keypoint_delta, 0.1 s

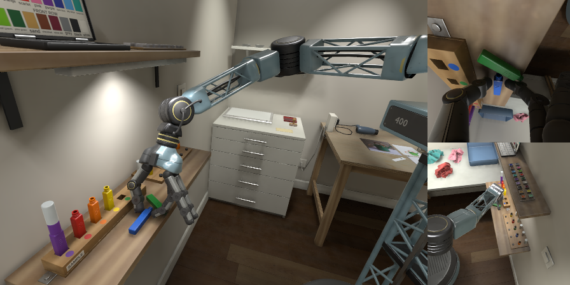R -150 419 473, -20 87 -45, 96 10 -25, 25, tips 0 -26 176, 30 122 159, 0 23 177, -30 125 157. Base. Camera 443, 3 41 91, 100 -7 0

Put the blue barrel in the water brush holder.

R500503499504500500495499502t500505500i500502498m500498501r500500500 B500500500
